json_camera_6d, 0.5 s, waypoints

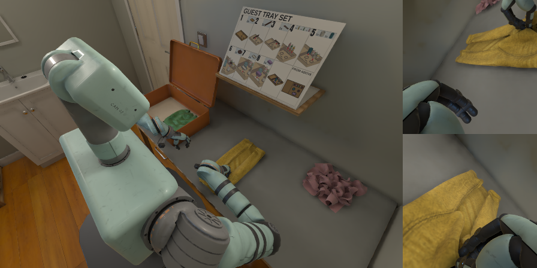R 105 211 896, 7 69 72, 76 -50 41, 0, tips 14 35 103, 18 47 105, 4 47 104. L -97 67 966, 7 69 72, -94 28 -18, 30, tips 13 -18 104, 18 -60 105, 4 -61 105. Base. Camera 836, -7 -69 -72
{"right": {"position": [0.105, 0.211, 0.896], "rotation": [-0.642, -0.519, 0.564, 0.764, -0.500, 0.409], "gripper": 0.000, "thumb": [0.014, 0.035, 0.103], "index": [0.018, 0.047, 0.105], "middle": [0.004, 0.047, 0.104]}, "left": {"position": [-0.097, 0.067, 0.966], "rotation": [0.323, 0.669, -0.669, -0.944, 0.277, -0.178], "gripper": 0.030, "thumb": [0.013, -0.018, 0.104], "index": [0.018, -0.060, 0.105], "middle": [0.004, -0.061, 0.105]}, "base": [0.000, 0.000, 0.000]}

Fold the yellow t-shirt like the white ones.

{"right": {"position": [0.091, 0.194, 0.902], "rotation": [-0.672, -0.367, 0.644, 0.718, -0.537, 0.444], "gripper": 0.000, "thumb": [0.018, 0.068, 0.082], "index": [0.016, 0.022, 0.091], "middle": [0.004, 0.035, 0.098]}, "left": {"position": [-0.097, 0.067, 0.966], "rotation": [0.323, 0.669, -0.670, -0.944, 0.277, -0.178], "gripper": 0.030, "thumb": [0.013, -0.018, 0.104], "index": [0.018, -0.060, 0.105], "middle": [0.004, -0.060, 0.105]}, "base": [0.000, 0.000, 0.000]}
